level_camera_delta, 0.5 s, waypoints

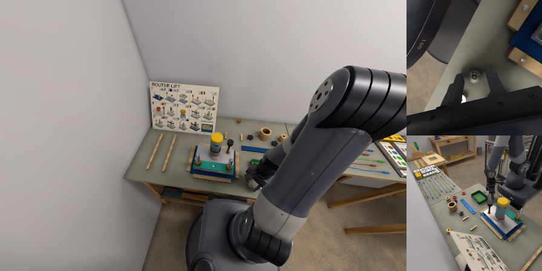R 240 684 221, -14 98 -11, -63 0 78, 41. Base. Head 9 52. Camera 707, 0 79 62, 100 0 0

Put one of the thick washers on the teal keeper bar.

R500500500500500500460 B500500500 E499500
